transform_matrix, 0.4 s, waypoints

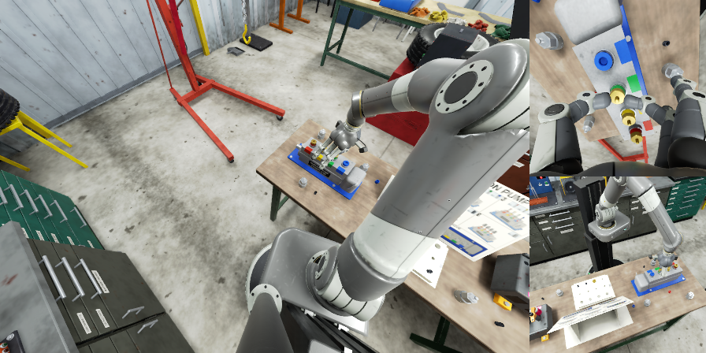R 576 43 154, 1 -1 -100, -71 71 -1, 19, tips 0 -23 158, 30 96 176, 0 19 159, -30 96 176. Base. Camera 2 180 819, 46 17 -87, 35 -94 0
matrix: -0.706 -0.709 0.011 0.576 -0.709 0.706 -0.010 0.043 -0.001 -0.015 -1.000 0.154; gripper: 0.019; thumb: 0.000 -0.023 0.158; index: 0.030 0.096 0.176; middle: 0.000 0.019 0.159; ring: -0.030 0.096 0.176
base: 0.000 0.000 0.000

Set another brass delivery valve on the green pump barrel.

matrix: -0.705 -0.709 0.012 0.576 -0.709 0.705 -0.010 0.043 -0.002 -0.015 -1.000 0.152; gripper: 0.004; thumb: 0.000 -0.019 0.156; index: 0.030 0.095 0.176; middle: 0.000 0.015 0.157; ring: -0.030 0.095 0.176
